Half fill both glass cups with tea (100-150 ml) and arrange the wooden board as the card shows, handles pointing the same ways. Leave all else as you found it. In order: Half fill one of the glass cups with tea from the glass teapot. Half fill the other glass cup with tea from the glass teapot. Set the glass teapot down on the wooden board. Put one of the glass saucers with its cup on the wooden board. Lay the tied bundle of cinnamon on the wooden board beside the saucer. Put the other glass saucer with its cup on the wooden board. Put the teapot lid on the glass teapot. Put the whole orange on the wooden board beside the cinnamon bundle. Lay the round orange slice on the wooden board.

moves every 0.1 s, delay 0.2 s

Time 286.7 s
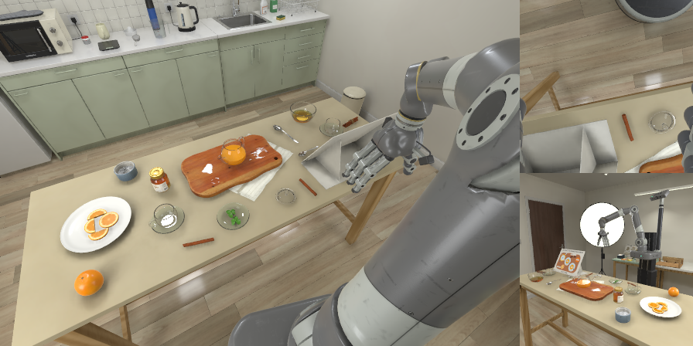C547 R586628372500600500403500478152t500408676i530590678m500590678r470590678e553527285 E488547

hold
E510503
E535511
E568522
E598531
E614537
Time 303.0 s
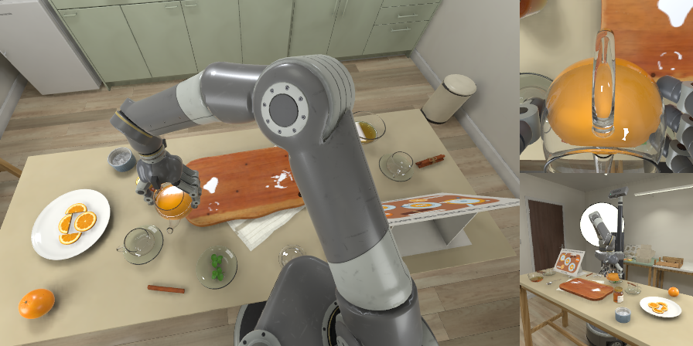C559 R432668327503598482598500518111t500430676i530556678m500564678r470559678e511554307 E528560

R447498487504475503500e461526492
R446499489503475503500e462530490
R447501492503476503500e461533486
R449504494503477504500
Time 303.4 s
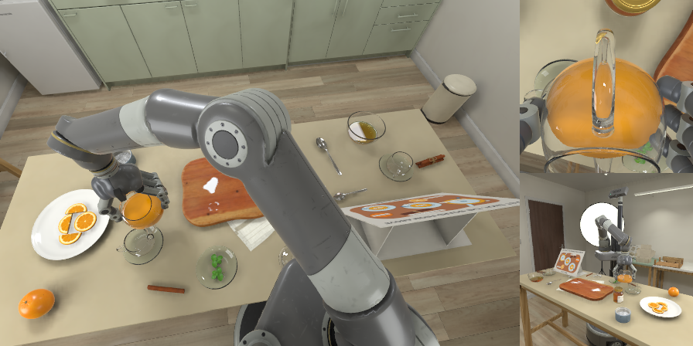C559 R408668320507599490584500554111t500430676i530556678m500564678r470559678e493564303 E528560

R452506496503479504500
R458509498502481504500
R464513499502484503500
R476515500502490502500
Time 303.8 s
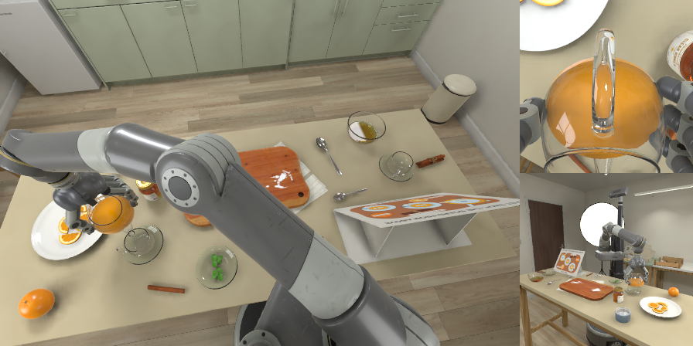C559 R385670317505600496560500580111t500430676i530556678m500564679r470559678e475581295 E528560

R488514500501495502500
R496507502
hold
hold
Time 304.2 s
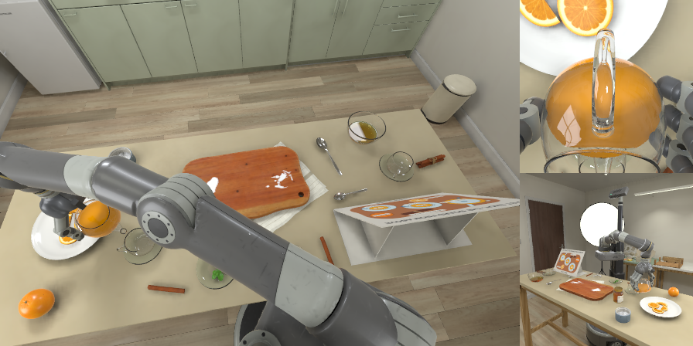C559 R374677316503600499545500589111t500430676i530556678m500564678r470559678e466596288 E528560

hold
hold
hold
hold
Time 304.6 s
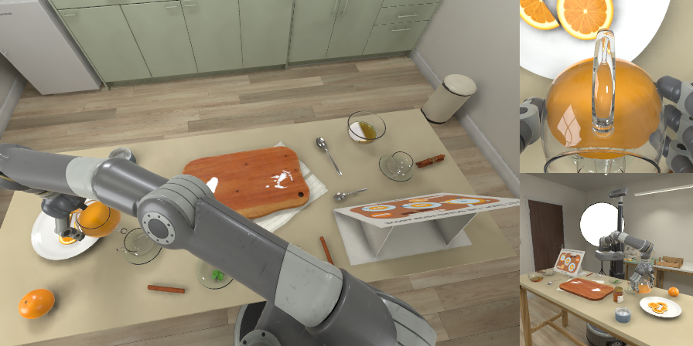C559 R373678316502600499545500589111t500430676i530556678m500564678r470559678e466596288 E528560

R502497500
hold
hold
hold
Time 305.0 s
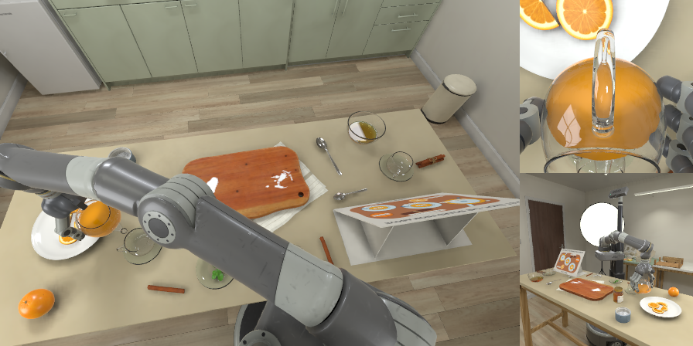C559 R374678317502600499545500589111t500430676i530556678m500564678r470559678e466596289 E528560

R502497498502499503500
R504495496503499506500
R505492496504500509500
R504492497505501511500
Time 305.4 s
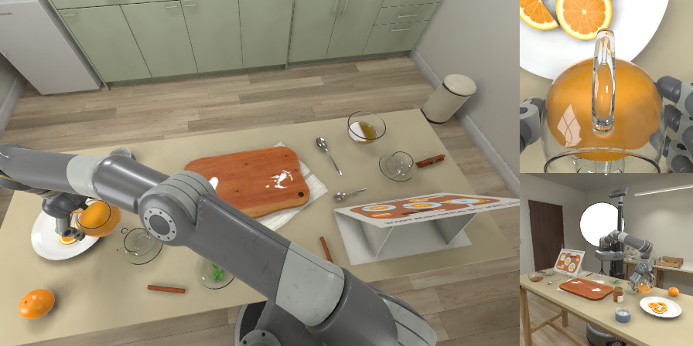C559 R374678316501600500544499590111t500430676i530556678m500564679r470559678e468592290 E528560

R504491497506500512500
R505490498506500512500e527468512
R504491498504500510500t500539497i500481498m500480499e520478509
R503494499
